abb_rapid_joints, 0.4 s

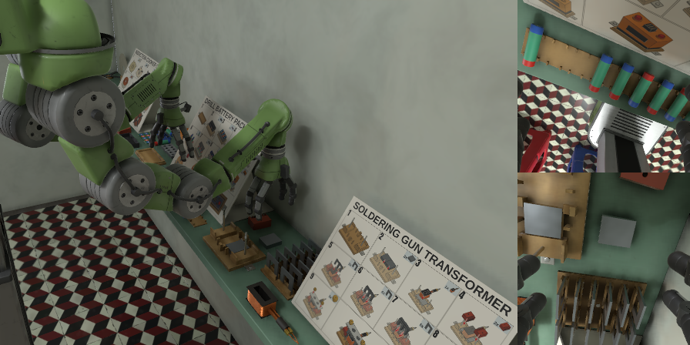R joints -18 20 29 65 113 154 120, 563 -53 142, 1 -4 -100, 98 21 0, 104, tips 18 -60 147, 18 60 147, -18 60 147, -18 -60 147. L joints 26 -22 81 52 123 144 -150, 439 371 150, 0 0 -100, 39 -92 0, 126, tips 18 74 147, 18 -74 147, -18 -74 147, -18 74 147. Torso joints 752. Base. Camera -22 -911 787, 47 75 -47, 86 -51 6
T_ROB_R: MoveAbsJ [-17.8,20.5,29.1,65.2,112.6,153.5,119.7], vmax, fine, tool0;
T_ROB_R: g_MoveTo 103.8;
T_ROB_R: Set_thumb [18.3,-59.6,146.7];
T_ROB_R: Set_index [18.4,60.2,146.7];
T_ROB_R: Set_middle [-18.4,60.4,146.7];
T_ROB_R: Set_ring [-18.4,-60.4,146.7];
T_ROB_L: MoveAbsJ [25.8,-22.4,81.4,52.0,123.1,144.0,-150.0], vmax, fine, tool0;
T_ROB_L: g_MoveTo 126.1;
T_ROB_L: Set_thumb [18.4,74.0,146.6];
T_ROB_L: Set_index [18.4,-74.1,146.5];
T_ROB_L: Set_middle [-18.4,-74.1,146.5];
T_ROB_L: Set_ring [-18.4,74.1,146.5];
Set_torso [751.9];
Set_base [0.0,0.0,0.0];

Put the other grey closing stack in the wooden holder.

T_ROB_R: MoveAbsJ [-17.6,21.9,24.5,64.1,122.3,143.0,105.8], vmax, fine, tool0;
T_ROB_R: g_MoveTo 77.7;
T_ROB_R: Set_thumb [18.3,-50.3,146.6];
T_ROB_R: Set_index [18.4,41.3,143.5];
T_ROB_R: Set_middle [-18.4,41.9,143.6];
T_ROB_R: Set_ring [-18.4,-41.2,143.5];
